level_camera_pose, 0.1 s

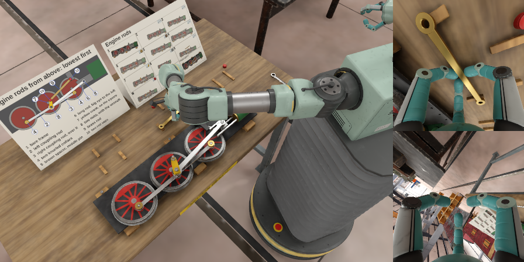R 716 859 1142, -58 58 58, -61 16 -77, 34, tips 0 -25 133, 22 13 133, -21 12 133. L -83 1066 763, 5 100 -3, -75 6 66, 14, tips 0 20 133, 7 -5 134, -14 -8 133. Base. Camera 1071, 0 84 54, 100 0 0
R679715535442558558439516423034t500500500i500500500m500500500 L479767441505600497425506566014t500500500i500500500m500500500 B500500500

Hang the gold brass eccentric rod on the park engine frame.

Rt500501500 L479767441505600497425506566000t500489494i489507489m512507491
